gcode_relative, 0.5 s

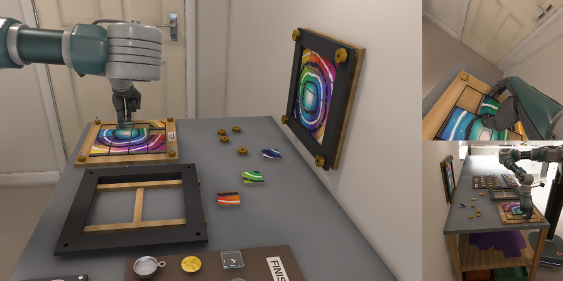R 455 -297 32, -13 -3 -99, 96 24 -14, 45, tips 16 13 125, 23 72 125, 6 74 125, -10 43 56, -22 42 51. Base. Camera -414 -749 452, 87 17 -46, 20 -98 2

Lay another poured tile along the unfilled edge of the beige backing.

G91 G1 X0.0 Y0.0 Z0.0 A0.0 B0.0 C0.0 S57.9
M100 (thumb) -0.1 -5.7 0.0
M100 (index) -0.1 9.8 0.1
M100 (middle) 0.1 8.4 0.0
M100 (ring) 0.2 -1.3 1.7
